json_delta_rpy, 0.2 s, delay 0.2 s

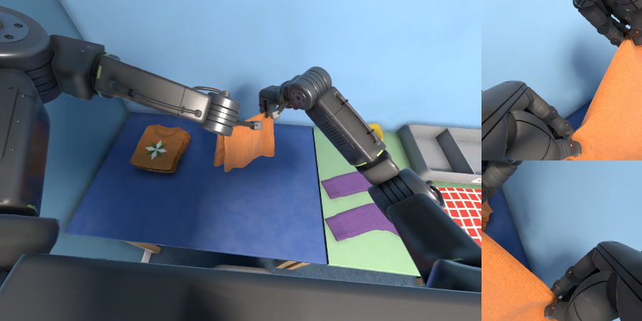R 583 -34 1058, 12 6 -99, 79 60 13, 1, tips 13 30 105, 18 44 106, 2 43 107, -10 37 102, -23 40 92. L 514 79 1058, 10 6 -99, -98 -14 -11, 0, tips 16 -31 105, 18 -44 106, 4 -42 106, -11 -38 102, -23 -40 92. Base. Head 4 57. Camera 124 5 1497, 54 4 -84, 8 -100 0

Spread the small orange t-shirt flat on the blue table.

{"right": {"position": {"x": -2.8, "y": -1.9, "z": -2.4}, "rotation": {"roll": -1.4, "pitch": 1.7, "yaw": 4.8}, "grip": 0.00}, "left": {"position": {"x": -10.9, "y": -10.7, "z": -2.3}, "rotation": {"roll": -1.0, "pitch": 1.7, "yaw": 5.4}}}
